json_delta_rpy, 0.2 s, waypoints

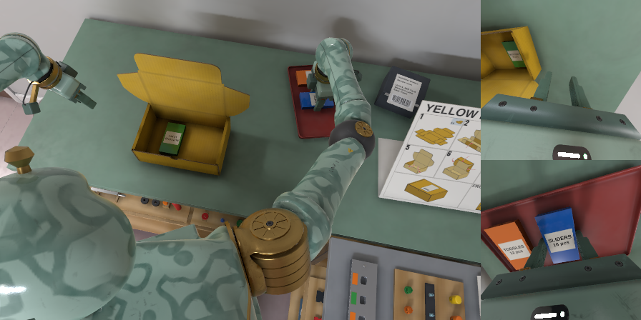R 511 -580 16, 1 1 -100, -97 24 0, 54. L 604 65 172, 6 -24 -97, 75 66 -11, 35. Base. Camera 15 -166 903, 38 -13 -92, -31 -95 0

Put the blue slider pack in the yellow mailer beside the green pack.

{"right": {"position": {"x": -2.3, "y": 1.2, "z": 12.3}, "rotation": {"roll": 0.0, "pitch": 0.0, "yaw": -0.2}, "grip": 0.37}, "left": {"position": {"x": 0.0, "y": 0.0, "z": 0.1}}}
